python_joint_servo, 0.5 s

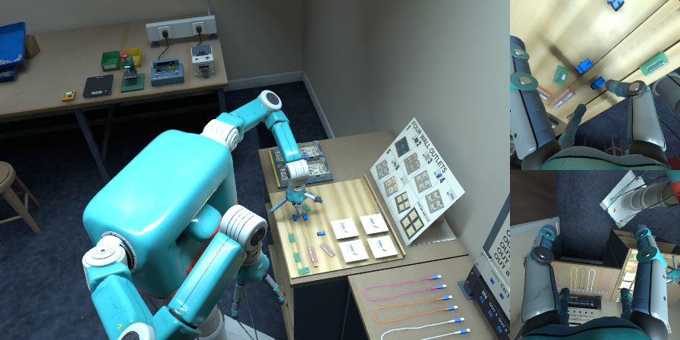R joints 96 53 -49 103 113 -114 -11, 382 -172 1314, 0 0 -100, 0 100 0, 126, tips 0 -73 123, 72 0 123, 0 72 123, -72 0 123. L joints -7 79 -28 130 -122 74 -4, 226 419 891, -3 3 -100, 65 -76 -4, 43, tips 0 28 123, 99 0 106, 0 -28 123, -100 0 105. Torso joints 568. Base. Camera 682 -598 2170, -38 62 -69, 88 47 -7
right.servo_j([1.674, 0.923, -0.858, 1.799, 1.970, -1.998, -0.199])
right.gripper.move(0.126)
right.move_thumb(0.000, -0.073, 0.123)
right.move_index(0.072, 0.000, 0.123)
right.move_middle(0.000, 0.072, 0.123)
right.move_ring(-0.072, 0.000, 0.123)
left.servo_j([-0.116, 1.372, -0.496, 2.263, -2.135, 1.299, -0.075])
left.gripper.move(0.043)
left.move_thumb(0.000, 0.028, 0.123)
left.move_index(0.099, 0.000, 0.106)
left.move_middle(0.000, -0.028, 0.123)
left.move_ring(-0.100, 0.000, 0.105)
torso.move(0.568)
base.move(0.000, 0.000, 0.000)

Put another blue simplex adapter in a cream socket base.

left.servo_j([-0.018, 1.425, -0.655, 2.289, -2.160, 1.249, -0.746])
left.move_index(0.098, 0.000, 0.106)
left.move_ring(-0.101, 0.000, 0.104)
